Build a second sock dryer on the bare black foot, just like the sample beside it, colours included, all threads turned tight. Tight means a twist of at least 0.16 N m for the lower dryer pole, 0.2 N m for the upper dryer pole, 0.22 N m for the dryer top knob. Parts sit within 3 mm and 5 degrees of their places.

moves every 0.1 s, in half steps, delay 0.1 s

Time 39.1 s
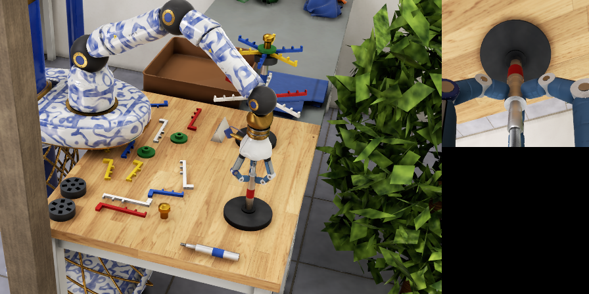C533 R539750596500600500595500532016t500484631i514507632m486510632e481655644

R497498493498614500500
R497498493500614500500
R497498493500614500500
R497498493498612500500
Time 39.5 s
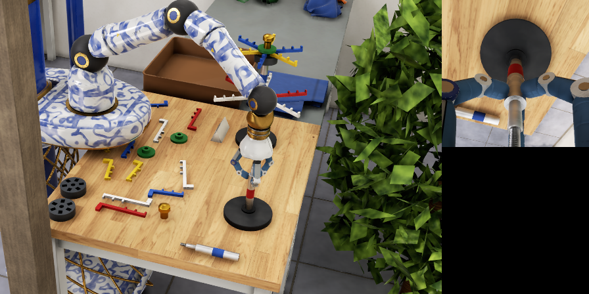C533 R539750596500600500586500449016t500484631i515506632m486510632e484657648

R496498493498614500500
R496498493500614500500
R496498493500614500500i488498493m507494494e516516520
R495498495498614500500
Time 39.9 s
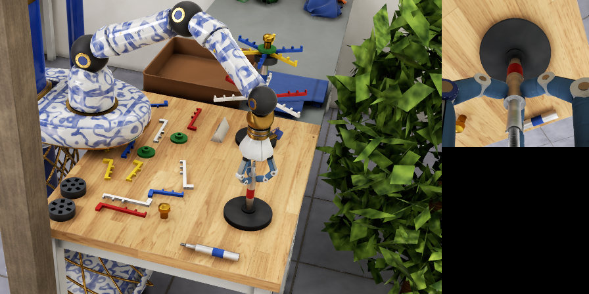C533 R539750596500600501518501402016t500483632i515506632m487509632e486659652

R495498495498614500500
R495498495500614500500
R495498495500614500500
R495496495498614500500
